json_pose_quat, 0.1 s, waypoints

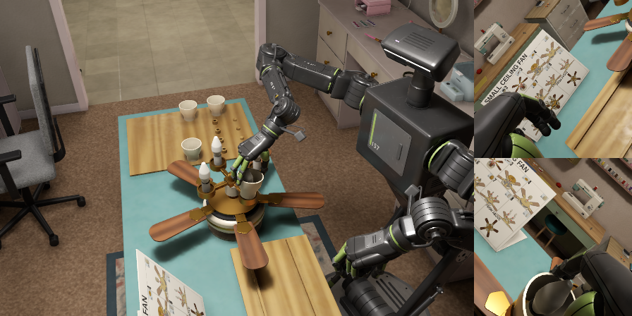R 459 -144 269, 17 4 -98, 98 11 17, 71, tips 15 7 124, 23 95 127, 6 92 125, -10 43 56, -22 41 51. L 433 346 368, 0 -1 -100, -82 57 0, 48, tips 15 -15 124, 24 -78 125, 6 -79 126, -9 -40 66, -22 -39 60. Base. Camera 916 843 1220, -30 -72 -63, -91 41 -4
{"right": {"position": [0.459, -0.144, 0.269], "rotation": [0.051, 0.664, 0.743, 0.072], "gripper": 0.071, "thumb": [0.015, 0.007, 0.124], "index": [0.023, 0.095, 0.127], "middle": [0.006, 0.092, 0.125], "ring": [-0.010, 0.043, 0.056], "little": [-0.022, 0.041, 0.051]}, "left": {"position": [0.433, 0.346, 0.368], "rotation": [0.001, 0.464, -0.886, 0.003], "gripper": 0.048, "thumb": [0.015, -0.015, 0.124], "index": [0.024, -0.078, 0.125], "middle": [0.006, -0.079, 0.126], "ring": [-0.009, -0.040, 0.066], "little": [-0.022, -0.039, 0.060]}, "base": [0.000, 0.000, 0.000]}

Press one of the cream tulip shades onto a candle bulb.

{"right": {"position": [0.470, -0.143, 0.266], "rotation": [0.006, 0.667, 0.745, 0.021], "gripper": 0.057, "thumb": [0.016, 0.028, 0.123], "index": [0.023, 0.090, 0.128], "middle": [0.006, 0.076, 0.123], "little": [-0.021, 0.041, 0.052]}, "left": {"rotation": [0.001, 0.465, -0.885, 0.004], "gripper": 0.049, "thumb": [0.015, -0.014, 0.124], "little": [-0.021, -0.038, 0.058]}}
